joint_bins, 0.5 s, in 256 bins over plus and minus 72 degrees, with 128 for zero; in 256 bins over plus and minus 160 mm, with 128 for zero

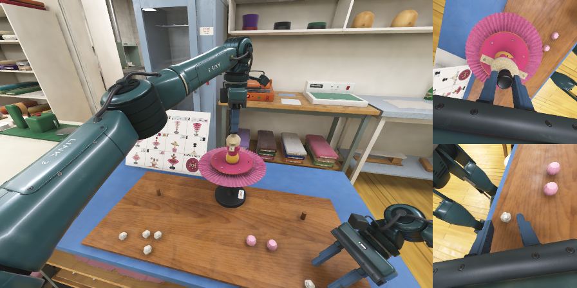R joints 79 53 -101 93 -47 68 -97, 391 -156 61, -38 64 -67, 87 50 -1, 42. L joints 106 7 -86 33 -85 107 -44, 609 125 315, -1 -1 -100, -95 -31 1, 26. Torso joints 392. Base. Camera 116 27 527, 83 27 -49, 30 -95 0

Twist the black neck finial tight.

128 128 128 128 128 128 128 97 128 128 129 129 127 128 28 0 128 128 128 128
